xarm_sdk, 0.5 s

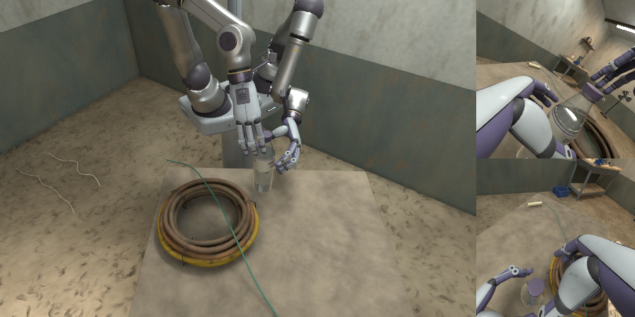R 478 -266 254, -3 31 -95, 80 -57 -21, 106, tips 17 -12 136, 28 115 137, 5 116 138, -18 116 134. L 478 -222 140, 0 -94 -33, -100 0 -1, 90, tips 16 2 137, 27 -104 138, 6 -105 138, -17 -105 134. Camera 1031 -720 842, -59 41 -70, 57 82 0
right.set_servo_cartesian([477.8, -266.1, 253.8, -167.6, -13.7, 51.6])
right.set_gripper_position(850)
right.move_thumb(16.9, -12.2, 135.7)
right.move_index(28.4, 115.2, 137.1)
right.move_middle(5.5, 115.9, 138.3)
right.move_ring(-17.7, 116.2, 133.7)
left.set_servo_cartesian([478.4, -221.7, 139.6, -177.5, -70.6, -92.6])
left.set_gripper_position(723)
left.move_thumb(16.2, 1.7, 136.8)
left.move_index(27.4, -104.4, 138.2)
left.move_middle(5.5, -104.8, 137.9)
left.move_ring(-16.7, -105.1, 133.7)

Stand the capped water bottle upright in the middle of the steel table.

right.set_servo_cartesian([476.9, -288.1, 234.4, -161.7, -30.8, 57.9])
right.move_thumb(17.0, -12.4, 136.3)
right.move_index(28.8, 115.3, 137.5)
right.move_middle(5.5, 115.4, 138.1)
right.move_ring(-18.1, 116.1, 133.8)
left.set_servo_cartesian([500.7, -176.0, 154.8, -160.2, -65.3, -113.4])
left.set_gripper_position(728)
left.move_thumb(16.2, 2.0, 136.9)
left.move_index(27.4, -104.5, 137.4)
left.move_middle(5.5, -105.0, 137.9)
left.move_ring(-16.4, -105.7, 133.6)
